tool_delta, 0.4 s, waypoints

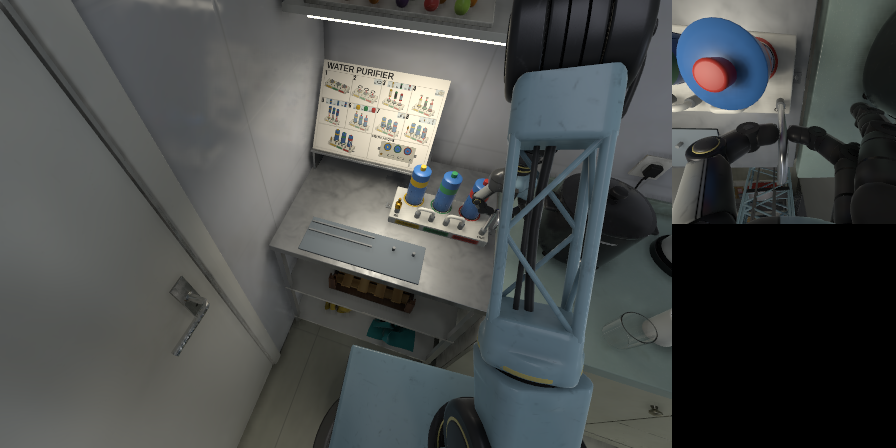R 483 735 574, 4 100 -7, 95 -6 -32, 7, tips 0 -18 158, 30 95 176, 0 13 161, -30 105 172. Base. Camera 1673, 0 81 59, 100 0 0

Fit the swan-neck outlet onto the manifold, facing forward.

R502499498501501501504t500496499i500503498m500504499r500502499 B501500500
